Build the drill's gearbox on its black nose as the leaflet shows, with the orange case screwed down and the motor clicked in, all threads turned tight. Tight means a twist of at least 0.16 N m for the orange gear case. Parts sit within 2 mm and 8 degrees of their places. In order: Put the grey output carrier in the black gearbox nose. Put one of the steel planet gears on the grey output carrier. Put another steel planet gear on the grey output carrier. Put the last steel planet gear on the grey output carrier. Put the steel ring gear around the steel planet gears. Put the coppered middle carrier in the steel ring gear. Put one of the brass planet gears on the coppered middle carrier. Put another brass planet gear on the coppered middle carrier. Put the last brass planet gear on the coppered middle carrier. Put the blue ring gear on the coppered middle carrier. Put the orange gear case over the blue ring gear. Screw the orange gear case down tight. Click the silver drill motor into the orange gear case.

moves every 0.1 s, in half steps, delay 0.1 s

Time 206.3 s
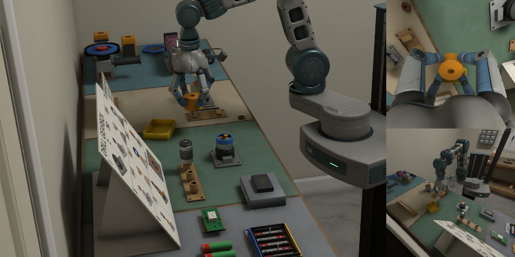C524 R489680699500600500418500442049t500467656i534500657m500535657r466500657e558596708

R540486414501462498500
R538486414501462498500
R538486414498464499500
R540488414498464499500
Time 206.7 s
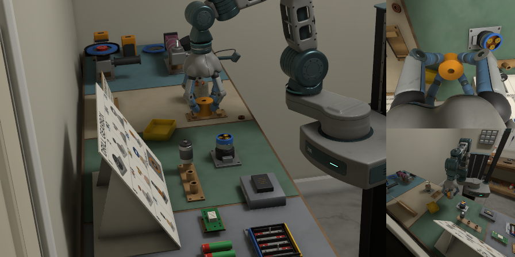C524 R498677681500600501438500422049t500467656i534500657m500535657r466500657e563594705

R540490414500464500500
R537492416501464498500
R534498423499468497500
R530508436498472499500
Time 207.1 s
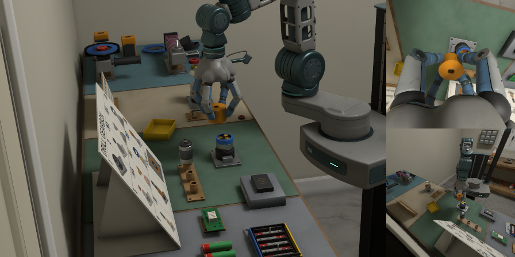C524 R506675663500600501460500408049t500467656i534500657m500535657r466500657e565593702

R520516456498482499500
R509524480
R502524494500498500500
R500514500
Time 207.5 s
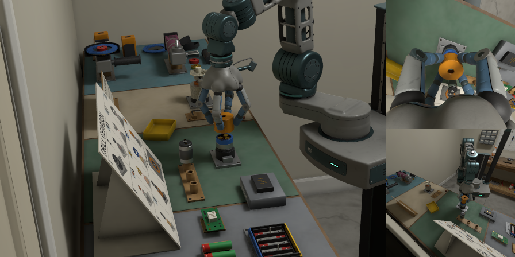C524 R510679655500600500470500404049t500467656i534500657m500535657r466500657e563594700

hold
R499502502
hold
hold
